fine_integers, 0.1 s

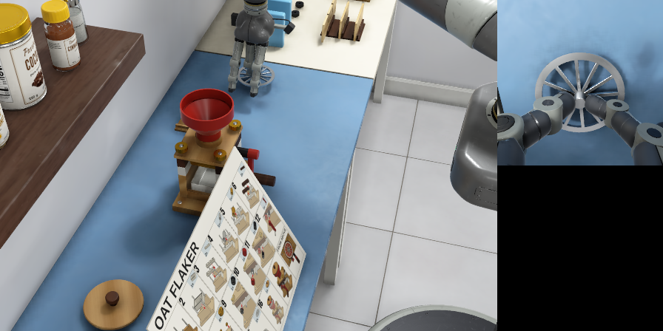R 725 -343 55, 0 0 -100, -4 100 0, 9, tips 0 -17 176, 30 99 175, 0 15 178, -30 99 175. Base. Camera 158 1089 1098, 28 -68 -67, -93 -38 -1
72537,-34250,5477,-613,31400,-32,919,0,-1748,17555,3034,9921,17493,0,1502,17757,-3034,9904,17507,0,0,0

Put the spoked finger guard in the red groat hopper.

72485,-32100,8888,3439,31343,9,0,0,-1163,17321,3034,9896,17507,0,518,17370,-3034,9879,17521,10,0,-2
